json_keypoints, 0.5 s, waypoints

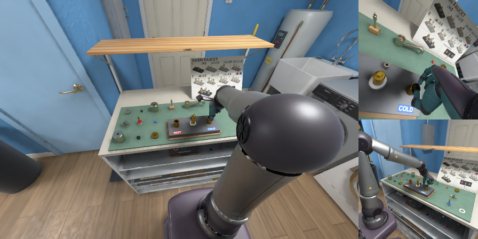R 491 -105 85, -11 3 -99, 96 -25 -11, 8, tips 18 30 107, 18 61 109, 7 45 64, -10 42 58, -22 41 52. Base. Head -7 46. Camera 21 143 580, 69 -9 -72, -13 -99 0
{"arm": {"points": [503.9, -108.0, 204.0, 477.6, -101.2, 86.3, 504.5, -108.3, 83.2], "thumb": [17.8, 30.0, 107.1], "index": [17.8, 61.4, 108.8], "middle": [6.6, 44.7, 64.2], "ring": [-9.8, 42.3, 57.7], "little": [-21.9, 41.3, 52.1]}, "base": [0.0, 0.0, 0.000], "head": [-0.130, 0.800]}

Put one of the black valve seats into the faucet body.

{"arm": {"points": [490.1, -105.4, 201.1, 479.8, -102.3, 81.1, 499.2, -107.4, 81.0], "thumb": [15.8, 33.1, 105.1], "index": [18.8, 55.6, 106.3], "ring": [-9.8, 42.4, 57.5], "little": [-21.6, 41.3, 52.0]}, "base": [0.1, -0.2, 0.000]}
